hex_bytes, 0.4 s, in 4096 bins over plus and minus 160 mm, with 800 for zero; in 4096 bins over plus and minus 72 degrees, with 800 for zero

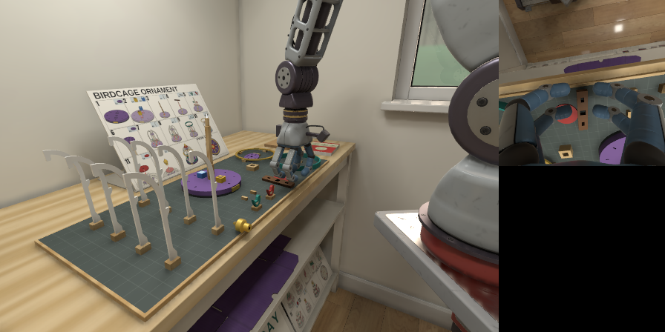R 110 266 673, 0 100 0, -65 0 -76, 29, tips 19 -23 131, 18 23 131, -18 23 130, -18 -23 131. Base. Camera 1105, -1 33 95, 100 2 0

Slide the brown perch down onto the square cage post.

804802938800800800C45800800800800800800800800800800800800800800800
